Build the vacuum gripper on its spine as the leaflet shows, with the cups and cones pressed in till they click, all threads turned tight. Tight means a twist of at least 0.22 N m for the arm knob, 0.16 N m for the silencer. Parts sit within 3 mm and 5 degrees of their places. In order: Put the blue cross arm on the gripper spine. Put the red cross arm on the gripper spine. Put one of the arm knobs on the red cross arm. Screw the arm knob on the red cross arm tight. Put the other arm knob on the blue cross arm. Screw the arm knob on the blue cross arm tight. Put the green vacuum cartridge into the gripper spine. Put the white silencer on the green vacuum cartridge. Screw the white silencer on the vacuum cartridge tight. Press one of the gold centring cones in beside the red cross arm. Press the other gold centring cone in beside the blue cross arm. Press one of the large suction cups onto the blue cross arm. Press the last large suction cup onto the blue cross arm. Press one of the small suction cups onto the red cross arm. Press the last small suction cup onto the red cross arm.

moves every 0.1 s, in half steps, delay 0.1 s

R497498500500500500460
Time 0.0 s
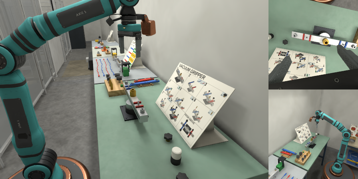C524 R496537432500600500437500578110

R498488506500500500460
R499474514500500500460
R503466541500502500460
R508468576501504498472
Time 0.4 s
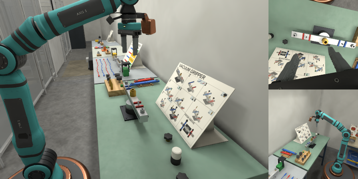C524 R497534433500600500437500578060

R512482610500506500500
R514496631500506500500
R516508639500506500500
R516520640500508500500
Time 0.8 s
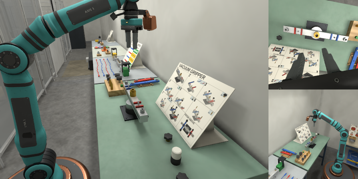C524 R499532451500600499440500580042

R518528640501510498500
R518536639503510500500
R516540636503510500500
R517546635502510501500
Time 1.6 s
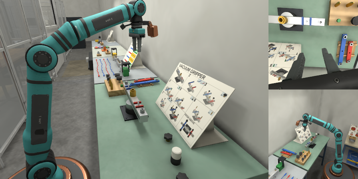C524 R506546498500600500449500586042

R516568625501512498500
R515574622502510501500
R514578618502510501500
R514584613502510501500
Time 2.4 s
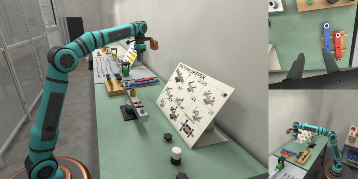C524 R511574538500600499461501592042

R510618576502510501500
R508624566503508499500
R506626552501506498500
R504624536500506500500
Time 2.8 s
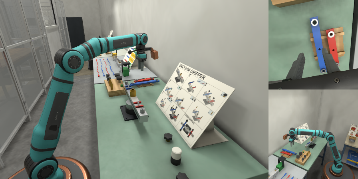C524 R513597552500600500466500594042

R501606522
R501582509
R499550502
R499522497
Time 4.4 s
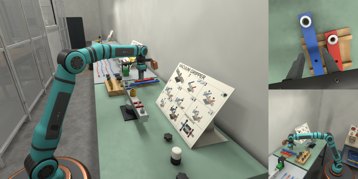C524 R513614554500600499468500595042

R503544499
R501544498
R501530498
hold
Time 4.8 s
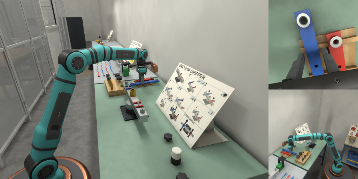C524 R514621555500600499468501595042

hold
hold
R499496497502500501460
R499496497502500501460
R499496497500500500464
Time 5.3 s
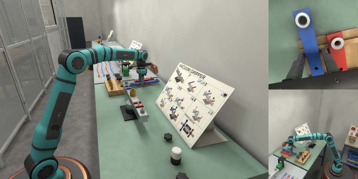C524 R514622555500600500468500595036

hold
R498494499
R499480497
R497458495
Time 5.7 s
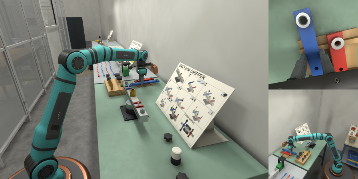C524 R514622555500600499468500595030

R493426483
R484402465503502499500
R476390441
R468390420501502498500
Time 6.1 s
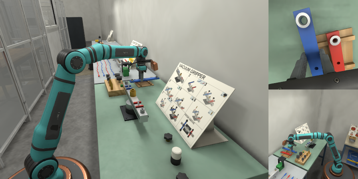C524 R513613553500600500468500595030

R462400403501502498500
R457410393498504499500
R453424386500504500500
R450432381500504500500
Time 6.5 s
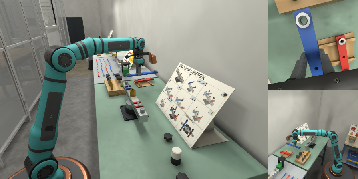C524 R507596538500600500470500595030

R449446375500504500500
R447456371
R445470369498504499500
R445482367
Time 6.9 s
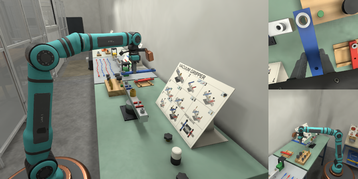C524 R499586518500600501472499596030

R445490366
R446498367500502500500
R448506373
R452518387
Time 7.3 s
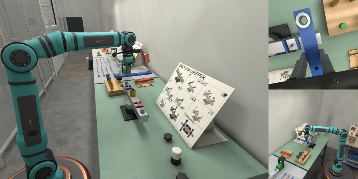C524 R490585495500600500473500596030

R466528418498502499500
R479534453
R491526481
hold
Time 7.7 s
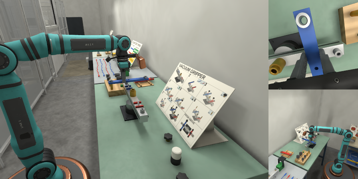C524 R483589480500600500475500597030

hold
R498496499
hold
hold
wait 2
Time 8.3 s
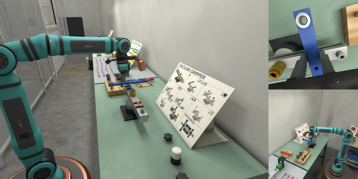C524 R483591479500600500475500597030

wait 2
R498498499
R498502499
R498504499
R498508499
R498510499
R498512499
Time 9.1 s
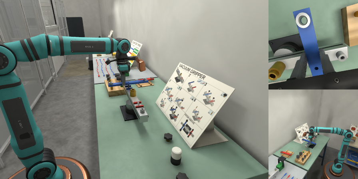C524 R483592479500600500475500597030

R498510499
R498510499
R498510499
R498510499
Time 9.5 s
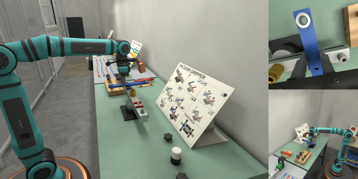C524 R483595479500600500475500597030

R498512499
R498512499
R499512498
R499510498
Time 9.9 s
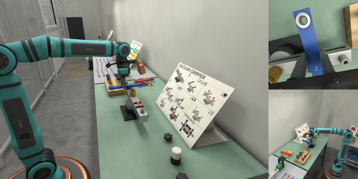C524 R483597479500600500475500597030

R498510499
hold
hold
hold
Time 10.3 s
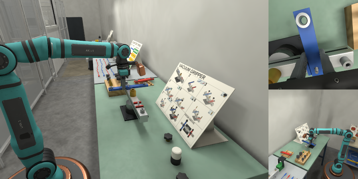C524 R483599479500600500475500597030

R498496499
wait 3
R498498499500500500512
hold
hold
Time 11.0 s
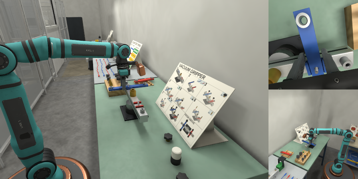C524 R483599479500600500475500597042

hold
R499492498
R499478498
R502460509501498498500
R510444534
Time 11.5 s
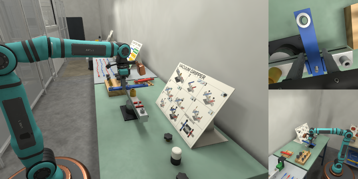C524 R483597479500600500475500597042

R520440565
R532450598500498500500
R540468619500496500500
R543484630500494500500
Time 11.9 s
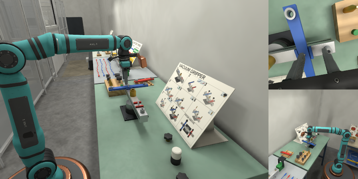C524 R487588490500600500473500596042

R544494633502494501500
R543502633502494501500
R542506632502494501500
R541512632500494500500
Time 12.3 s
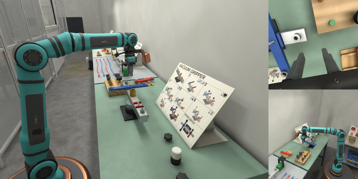C524 R494588513500600500470500595042

R542518631500494500500
R543522632502494501500
R543528629502494501500
R542534627
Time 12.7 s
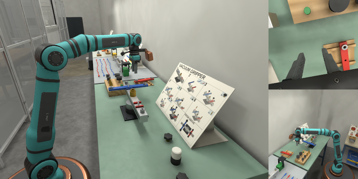C524 R502591536500600499466501594042

R541542623500496500500
R539552621501496498500
R535562611503494499500
R530574595
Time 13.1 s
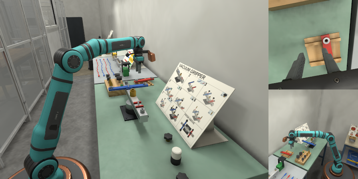C524 R509599557500600499464501593042

R524578572502496501500
R514570540
R506552517
R501526503
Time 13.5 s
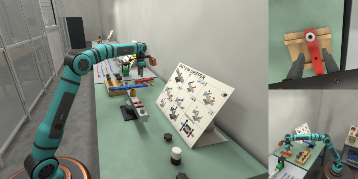C524 R513612569500600500462500592042

hold
hold
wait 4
R500496496
hold
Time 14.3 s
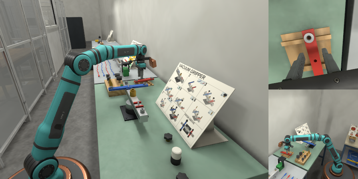C524 R513614569500600500462500592042

hold
hold
R501514498
R502528496
R500542496
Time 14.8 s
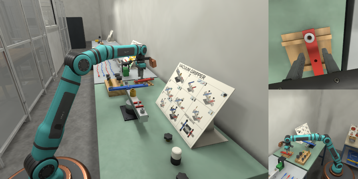C524 R513614569500600500462500592042

R499542497
R499528497
hold
hold
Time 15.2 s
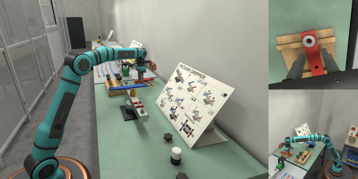C524 R513621569500600500462500592042

R499498497
hold
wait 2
R499496497500500500460
R499496497500500500460
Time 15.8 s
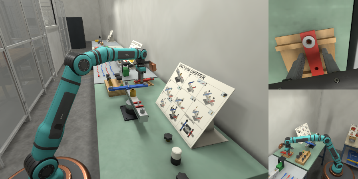C524 R513622569500600500462500592042

R499496497500500500462
hold
R501488498
R499472497
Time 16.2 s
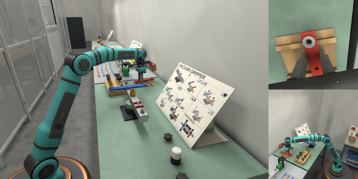C524 R513622569500600500462500592029

R499446491
R497420477
R495398455501502498500
R491392432
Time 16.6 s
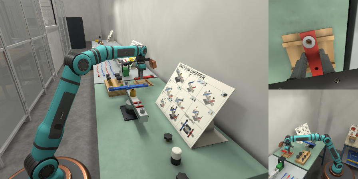C524 R513613567500600500462500592029

R491396412501504498500
R489406399
R489418388500502500500
R486428381500502500500
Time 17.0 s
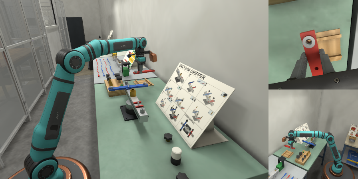C524 R511597553500600500464500593029

R487436375500504500500
R485446372
R484458368498504499500
R484470366498504499500
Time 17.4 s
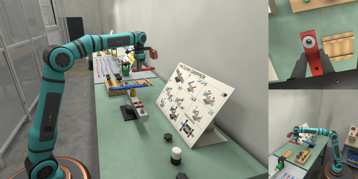C524 R509587532500600501465499594029

R484482364
R485490363500504500500
R485494361500504500500
R484496363500504500500
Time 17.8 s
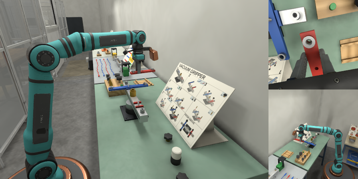C524 R507584509500600500468500595029

R483496363498504499500
R484496364498504499500
R484496362
R485496363501504498500
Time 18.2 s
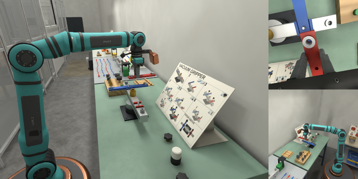C524 R504584486500600500470500595029

R484496363
R484496363498504499500
R483496363498504499500
R485498362
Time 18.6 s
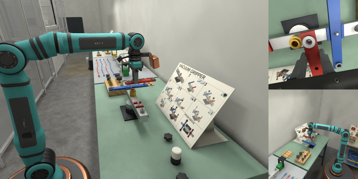C524 R502584463500600501472499596029

R484498362
R485498363498502499500
R485504369
R486512378498504499500
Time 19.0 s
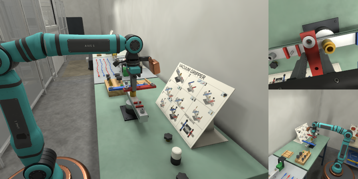C524 R499584439500600501473499596029

R490524402
R492532438
R495528470
R496518491
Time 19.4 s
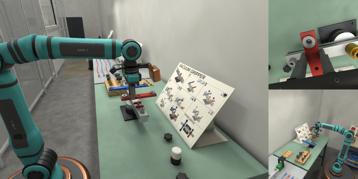C524 R498589424500600501475499597029

R499504498
hold
hold
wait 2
R497498503
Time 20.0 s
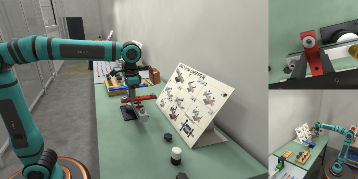C524 R498591423500600500475500597029

hold
hold
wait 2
R496498499
R497500497
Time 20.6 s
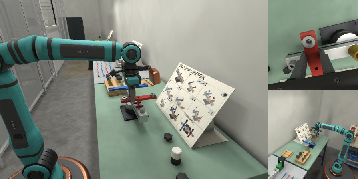C524 R498591424500600500475500597029

R495504497
R497508497
R496510499
R498512499
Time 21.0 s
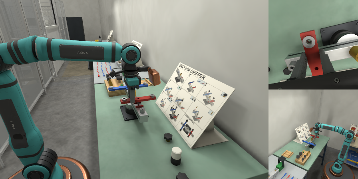C524 R497592423500600500475500597029

R498512501
R498512501501498498500
R498510501
R498510499
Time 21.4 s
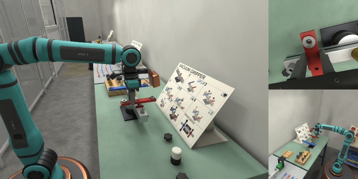C524 R497595423500600500474500597029

R498510499
R498512499
R498512499
R498512499
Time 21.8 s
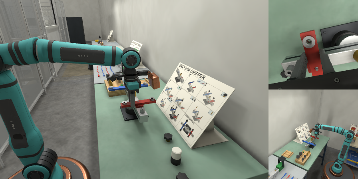C524 R497597423500600500474500597029

R498510499
hold
hold
hold
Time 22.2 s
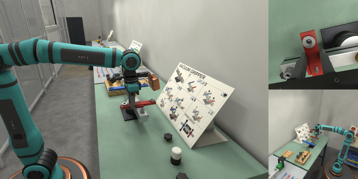C524 R497599423500600500474500597029

R496500499500500500526
hold
hold
R498498501
R498490501
